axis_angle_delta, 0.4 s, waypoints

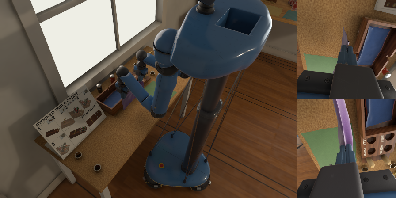R 425 -43 975, 7 0 -100, 100 0 7, 2. L 424 162 974, 6 0 -100, 100 0 6, 2. Base. Camera -267 911 2050, 37 -57 -74, -83 -55 1

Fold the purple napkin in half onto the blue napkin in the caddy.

right position: 0.0 -0.2 0.0; rotation: 0.99 0.02 -0.13 0.1; gripper: 0.0
left position: 0.0 -0.2 0.0; rotation: 0.99 -0.11 0.13 0.3; gripper: 0.0
base: 0.0 -0.1 0.0
